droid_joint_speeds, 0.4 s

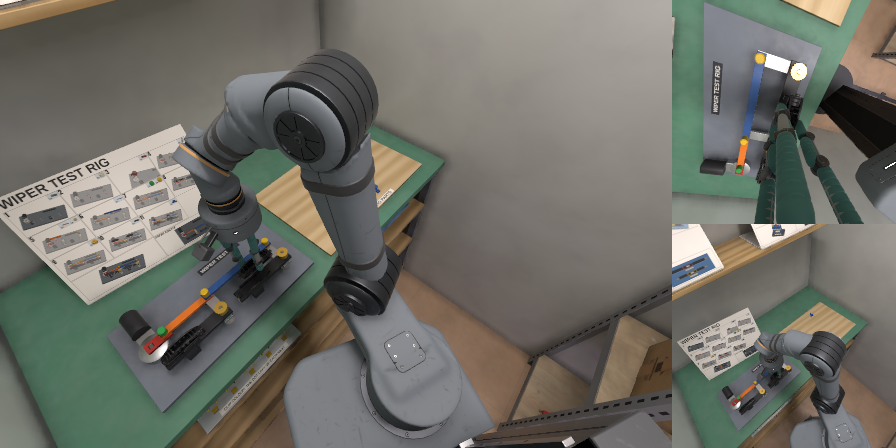R joints -7 -37 6 125 -16 57 29, 408 199 141, 1 0 -100, -1 -100 0, 32. Torso joints 745. Camera 10 143 732, 57 -21 -79, -35 -94 0

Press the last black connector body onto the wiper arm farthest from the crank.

[-0.09, -0.03, 0.19, 0.16, 0.12, -0.41, 0.25, 1.00, 0.000]
